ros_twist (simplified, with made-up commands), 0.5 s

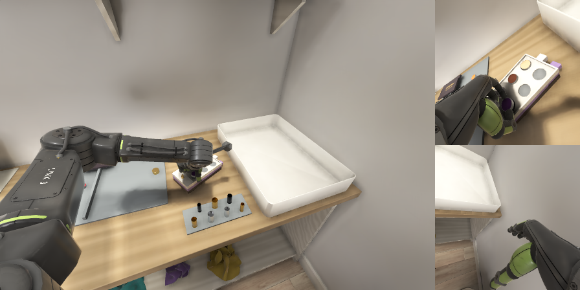R 379 -304 242, 0 0 -100, 100 0 0, 96, tips 15 -12 123, 21 106 124, 4 106 125, -13 107 122, -28 104 102. L 498 296 37, -1 1 -100, -60 -80 0, 13, tips 17 -27 106, 17 -66 108, 6 -45 62, -10 -42 56, -22 -41 51. Base. Camera 102 33 546, 73 31 -61, 39 -92 0

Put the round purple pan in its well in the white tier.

right_twist: {linear: {x: 0.000, y: 0.001, z: 0.000}, angular: {x: 0.00, y: 0.00, z: 0.00}}
right_gripper: {position: 0.096}
right_thumb: {thumb_x: 0.000, thumb_y: 0.000, thumb_z: 0.000}
right_index: {index_x: 0.000, index_y: 0.000, index_z: 0.000}
right_middle: {middle_x: 0.000, middle_y: 0.000, middle_z: 0.000}
right_ring: {ring_x: 0.000, ring_y: 0.000, ring_z: 0.000}
right_little: {little_x: 0.000, little_y: 0.000, little_z: 0.000}
left_twist: {linear: {x: -0.002, y: 0.002, z: 0.002}, angular: {x: -0.01, y: 0.00, z: 0.00}}
left_gripper: {position: 0.000}
left_thumb: {thumb_x: 0.000, thumb_y: 0.000, thumb_z: 0.000}
left_index: {index_x: 0.000, index_y: 0.000, index_z: 0.000}
left_middle: {middle_x: 0.000, middle_y: 0.000, middle_z: 0.000}
left_ring: {ring_x: 0.000, ring_y: 0.000, ring_z: 0.000}
left_little: {little_x: 0.000, little_y: 0.000, little_z: 0.000}
cmd_vel: {linear: {x: 0.000, y: 0.000}, angular: {z: 0.000}}
